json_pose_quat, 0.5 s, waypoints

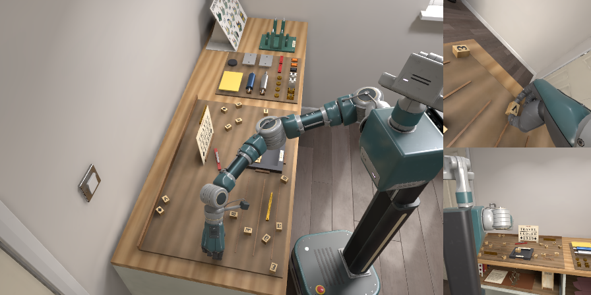R 629 121 893, 1 0 -100, 17 99 0, 13, tips 15 26 124, 15 65 126, 7 43 73, -10 40 65, -21 39 59. Base. Camera 669 630 2030, -8 -65 -75, -99 15 -2
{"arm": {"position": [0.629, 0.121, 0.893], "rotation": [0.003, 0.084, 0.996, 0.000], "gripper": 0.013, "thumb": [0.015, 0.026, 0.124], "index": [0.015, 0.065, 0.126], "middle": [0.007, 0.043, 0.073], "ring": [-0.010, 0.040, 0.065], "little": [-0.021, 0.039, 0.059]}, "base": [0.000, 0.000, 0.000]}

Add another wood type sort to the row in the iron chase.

{"arm": {"position": [0.613, 0.092, 0.940], "rotation": [0.002, 0.034, 0.999, 0.001], "gripper": 0.000, "thumb": [0.015, 0.032, 0.123], "index": [0.016, 0.058, 0.124], "middle": [0.007, 0.043, 0.068], "ring": [-0.010, 0.040, 0.061], "little": [-0.020, 0.039, 0.056]}, "base": [0.000, -0.001, -0.001]}
